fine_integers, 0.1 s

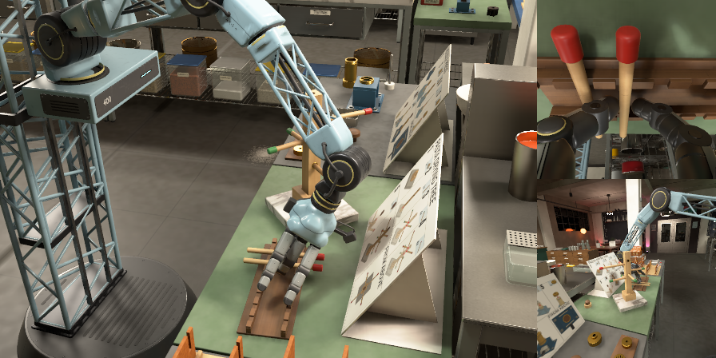R 706 -257 34, -46 -11 -88, 13 -99 6, 12, tips 0 -19 176, 30 124 158, 0 16 178, -30 122 160. Camera 1030 -1271 872, -29 82 -50, 95 32 -2
70639,-25654,3436,29609,1675,-7298,1225,0,-1944,17612,3034,12413,15757,0,1611,17835,-3034,12158,15979

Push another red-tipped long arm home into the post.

70596,-25643,3276,29570,1669,-7294,710,0,-1952,17636,3034,12520,15685,0,1011,17835,-3034,12505,15637
